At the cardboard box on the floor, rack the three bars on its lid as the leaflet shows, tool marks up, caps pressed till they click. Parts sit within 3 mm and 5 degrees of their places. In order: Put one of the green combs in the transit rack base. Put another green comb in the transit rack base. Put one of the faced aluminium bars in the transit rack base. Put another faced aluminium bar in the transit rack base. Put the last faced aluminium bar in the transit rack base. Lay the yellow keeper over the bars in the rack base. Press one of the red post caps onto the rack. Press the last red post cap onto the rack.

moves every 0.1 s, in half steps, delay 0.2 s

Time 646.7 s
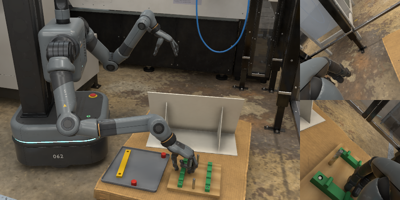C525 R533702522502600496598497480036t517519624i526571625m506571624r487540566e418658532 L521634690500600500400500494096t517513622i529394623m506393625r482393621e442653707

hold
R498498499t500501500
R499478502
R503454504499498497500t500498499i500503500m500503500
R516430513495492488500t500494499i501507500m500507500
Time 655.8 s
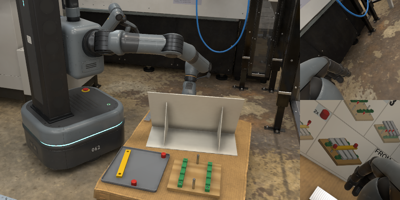C525 R551693631500600503475503403035t517521624i526573625m506573625r487540567e522596592 L469634761500600500423500436096t517513622i529394623m506393625r482393621e395653729

hold
R500498500
R500502500t500498500i500501500m500501500
R498516499t500496500i500503500m500503500
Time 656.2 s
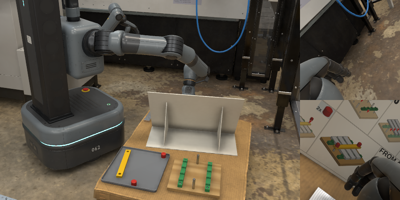C525 R550695630500600500477500403035t517521624i526573625m506573625r487540567e522597593 L469634761500600500423500436096t517513622i529394623m506393625r482393621e395653729

R497530498
R495538497
R495538497498500499500
R497534498
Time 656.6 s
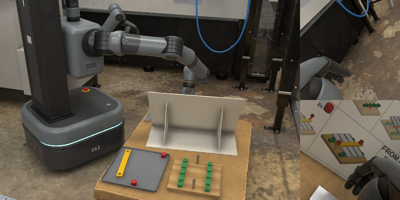C525 R550699630500600501477501403041t517518624i526576625m506576625r487540567e522600594 L469634761500600500423500436096t517513622i529394623m506393625r482393621e395653729

R499524497500500500500
R499512493
R499504490
R497502485
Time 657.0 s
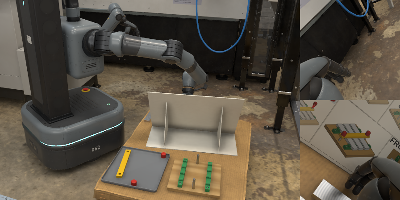C525 R549706629500600500477500403042t517518624i526576625m506576625r487540567e522603595 L469634761500600500423500436096t517513622i529394623m506393625r482393621e395653729

R496500486
R497504496
R502508505t500501499i500500499
hold
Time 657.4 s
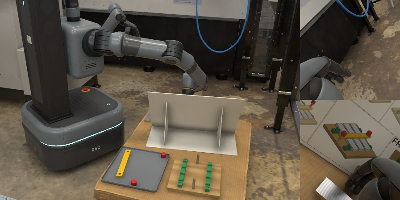C525 R549706627500600500477500403043t517517624i526576625m506576625r487540567e522603594 L469634761500600500423500436096t517513622i529394623m506393625r482393621e395653729

hold
Rt500502500i500497500m500497499
Rt500504501i500496501m500494500
Ri500496500
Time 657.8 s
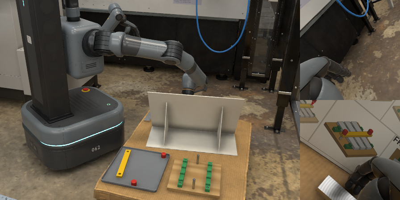C525 R549707628500600500477500403041t517518623i526576624m506576625r487540567e522603595 L469634761500600500423500436096t517513622i529394623m506393625r482393621e395653729

Rt500504500i500495500m500495500
Rt500505500i499494500m500495500
Rt500506500m500495500
Rt500501500i500499500m500495500
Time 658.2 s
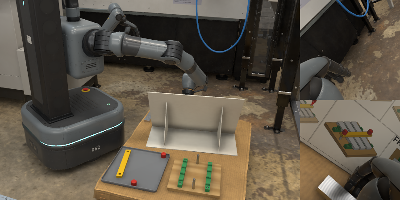C525 R549707628500600500477500403032t517521624i526570625m506569625r487540567e522603595 L469634761500600500423500436096t517513622i529394623m506393625r482393621e395653729

Rt501508499i500496499m500497499
Rt502521494i499490497m500492496r500500497
Rt503533489i499484495m500487494
Rt503535487i499483494m500485493r500500497
Ri498482494m500484493r500500497
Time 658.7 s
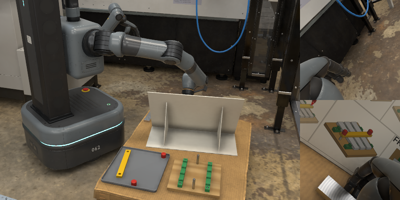C525 R549707628500600500477500403027t517523624i525567625m506566624r487540565e522603594 L469634761500600500423500436096t517513622i529394623m506393625r482393621e395653729

Rr500500497
Rt504534487r500500497
Rr500500497
R500496500
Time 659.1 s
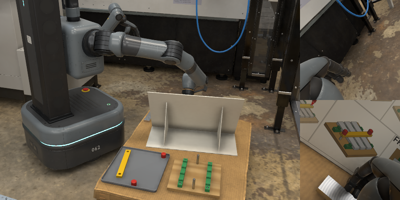C525 R549707628500600500477500403026t516524624i525567624m506566624r487540561e522603594 L469634761500600500423500436096t517513622i529394623m506393625r482393621e395653729

R500476500r500501498
R503450499
R512424486502498501500e500450470
R522408473503496504500t505534488m500483493r500501498e495438460
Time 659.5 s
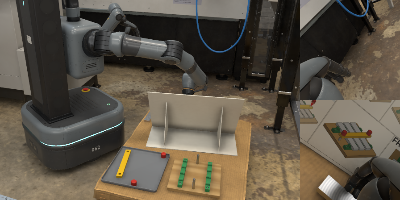C525 R549704627500600500477500403026t516524624i525567624m506566625r487541558e522600593 L469634761500600500423500436096t517513622i529394623m506393625r482393621e395653729

R528402465503496504500
R529402461502496501500
R525402459502496501500
R523402458503496502500
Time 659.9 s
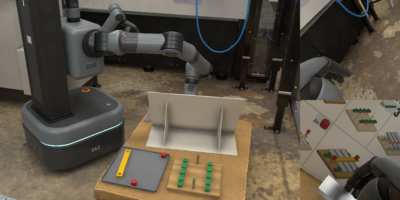C525 R554684621499600502480501402026t516524624i525567624m506566625r487542556e520587582 L469634761500600500423500436096t517513622i529394623m506393625r482393621e395653729

R523402455506494501500
R520404452505494498500
R519406449505496498500
R516408447507496499500
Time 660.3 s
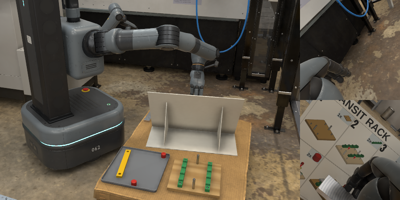C525 R559663612499600505484505401026t516524624i525567624m506566625r487542556e513578569 L469634761500600500423500436096t517513622i529394623m506393625r482393621e395653729

R514410442508496498500
R512412438507496495500
R508416431507496495500
R506424423508496498500
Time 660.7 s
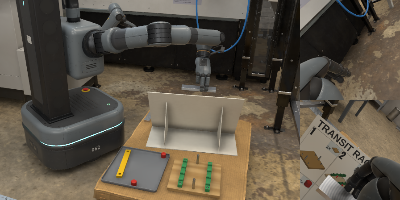C525 R563642600501599511487511401026t516524624i525567624m506566625r487542556e503573557 L469634761500600500423500436096t517513622i529394623m506393625r482393621e395653729

R503440412507498499500
R498456405505500498500t506534487m500483492r500501500
R493480398503500502500
R489502396500502504500
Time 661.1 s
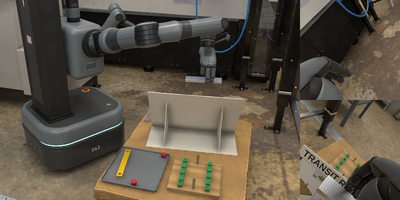C525 R564627582503599516490517402026t516524624i525567624m506566625r486542556e491572546 L469634761500600500423500436096t517513622i529394623m506393625r482393621e395653729

R489528400497504505500
R487546408497506505500
R488564418495506504500e477506485
R489574425495508502500e490510490
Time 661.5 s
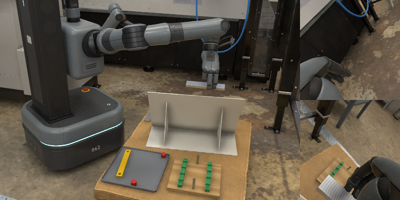C525 R562630560500599516488516402026t517524624i525567624m506566624r486543556e482573541 L469634761500600500423500436096t517513622i529394623m506393625r482393621e395653729

R489582434495508502500
R487586440495506502500
R489590446493506501500
R489592450493506501500
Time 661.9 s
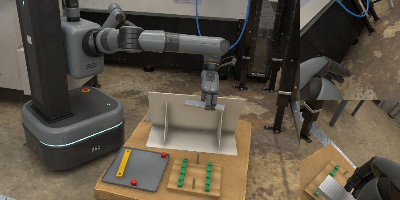C525 R560647544499599513482513402026t517524624i525567624m506566624r486543556e481574540 L469634761500600500423500436096t517513622i529394623m506393625r482393621e395653729

R485592453491504500500
R483592456489504499500
R484592459490504497500
R485588462490502497500
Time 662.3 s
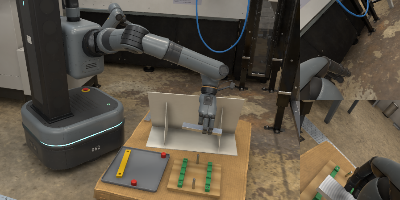C525 R557668533499600507478507403026t517524624i525567624m506566624r486543556e487574543 L469634761500600500423500436096t517513622i529394623m506393625r482393621e395653729

R485570469491500500500
R489550478494500499500
R495526488497500498500
hold
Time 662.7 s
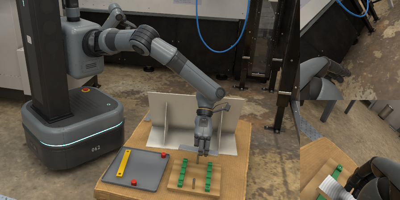C525 R553687525500600501477501403026t517524624i525567624m506566624r486543556e495577547 L469634761500600500423500436096t517513622i529394623m506393625r482393621e395653729

R499498502
hold
R500500500500498500500
R503510499498492499500
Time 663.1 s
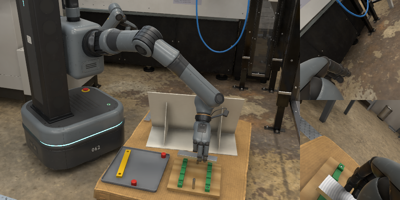C525 R553689524500600500477500403026t517524624i525567624m506566624r486543556e496578548 L469634761500600500423500436096t517513622i529394623m506393625r482393621e395653729

R502522501497488496500
R502528501500488496500
R502528501500490496500
R501526498499494497500
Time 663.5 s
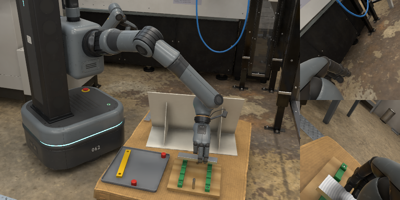C525 R553692524502600499483500401026t517524624i525567624m506566624r486543556e497579549 L469634761500600500423500436096t517513622i529394623m506393625r482393621e395653729

R500522500
R500512500501500503500
R502506501500500504500e503510499
R501504498500500504500e503510499
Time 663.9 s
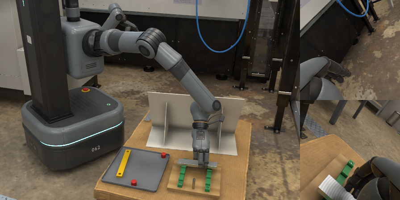C525 R553698524503600500487500401026t517524624i525567624m506566624r486543556e500581551 L469634761500600500423500436096t517513622i529394623m506393625r482393621e395653729

R499504497502500505500
R502502501
R502502501502500505500
hold
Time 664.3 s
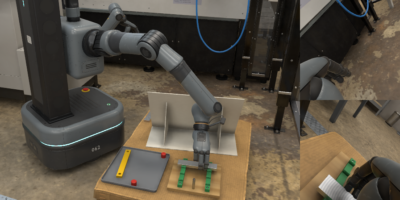C525 R553700524500600500487500401026t517524624i525567624m506566624r486543556e501583551 L469634761500600500423500436096t517513622i529394623m506393625r482393621e395653729

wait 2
Rt502518496i499491498m500491497
Rt500501500i500499500m500499500
Rt500499500i500501500m500501500
Rt500499500i500502500m500502500
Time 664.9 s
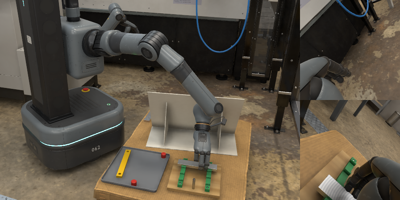C525 R553700524498600501487501401027t517524624i525568625m506566625r486543556e501583551 L469634761500600500423500436096t517513622i529394623m506393625r482393621e395653729

R500500500t500499500i500502500m500502500
Rt500498500i500502500m500502500
Rt500495500i501506500m500506500r500499504
Rt500497500r500497506
Rt500499500r500498507
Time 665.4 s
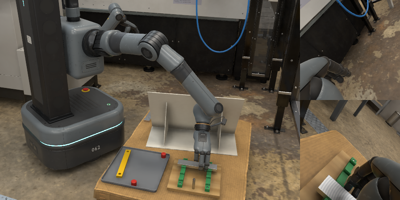C525 R553700524498600501487501401034t517520624i526571625m506569625r486543556e501583551 L469634761500600500423500436096t517513622i529394623m506393625r482393621e395653729

Ri500500499r500499505
Rt500501500i500499500r500500504
R499498502
hold
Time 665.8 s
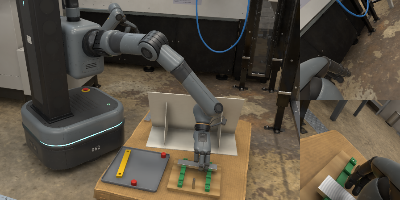C525 R553700524498600501487501401040t517518624i526575624m506574625r487540564e501583551 L469634761500600500423500436096t517513622i529394623m506393625r482393621e395653729

R501498503r500500501
hold
hold
R500488500
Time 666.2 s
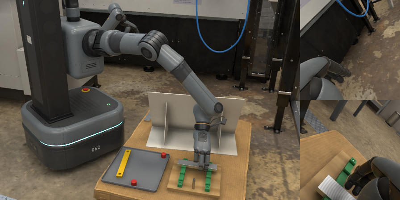C525 R553700525498600501487501401039t517519624i526574625m506574625r487540566e501583551 L469634761500600500423500436096t517513622i529394623m506393625r482393621e395653729

R498466499
R504438505503502499500t500497500i500503500m500504500
R516418511505506498500
R522408519507508499500i500503500
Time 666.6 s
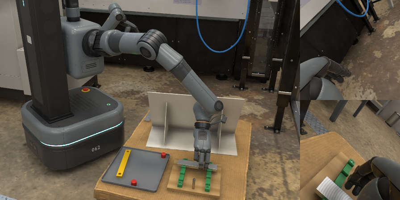C525 R553694525498600501487501401040t517519624i526574625m506574625r487540567e497579549 L469634761500600500423500436096t517513622i529394623m506393625r482393621e395653729

R525404525507506499500
R525402530507506499500
R524404534507504499500
R524406539507504499500e479496488
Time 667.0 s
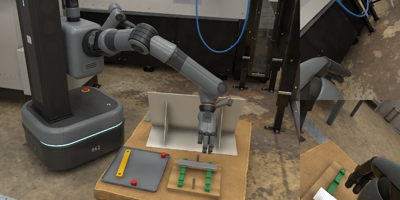C525 R559674529500600506482506402046t517516624i526578625m506578625r487540567e489573544 L469634761500600500423500436096t517513622i529394623m506393625r482393621e395653729

R521408544507504499500
R521410548508504498500
R521412553506504497500
R519416561506502497500
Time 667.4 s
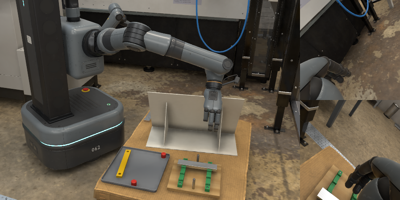C525 R564653538501599511479511403046t517516624i526578625m506578625r487540567e485572543 L469634761500600500423500436096t517513622i529394623m506393625r482393621e395653729

R517422569506502497500
R516430578506502497500
R516442587506500497500
R515456593505498498500
